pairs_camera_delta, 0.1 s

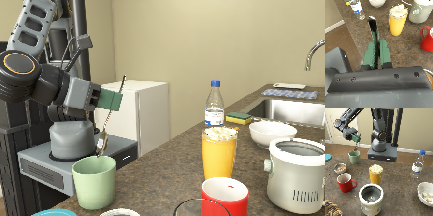R -105 -15 558, 82 21 54, 51 18 -84, 10. Camera 336, -1 -97 -24

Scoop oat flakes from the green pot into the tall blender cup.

position x=-1 y=+5 z=+1 rotation rx=+0.0 ry=-0.1 rz=+0.1 grip=-10
